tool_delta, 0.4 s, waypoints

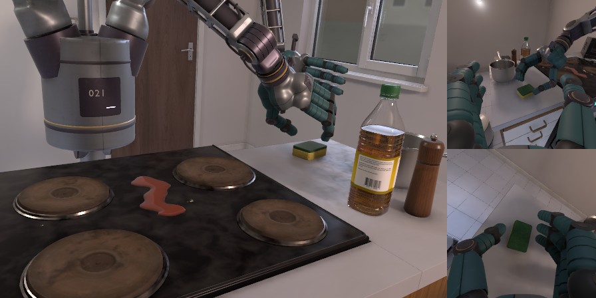R 275 295 1152, 55 69 46, 81 -31 -50, 80, tips 0 -55 232, 37 53 234, 0 53 234, -37 53 234. L 289 170 1319, 17 7 -98, -98 -3 -17, 202, tips 0 120 232, 37 -117 234, 0 -117 234, -37 -117 234. Camera 371, 2 31 95, 100 -6 0

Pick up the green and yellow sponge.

R496500504500500500501t500500500i500500500m500500500r500500500 L500500500500500500500
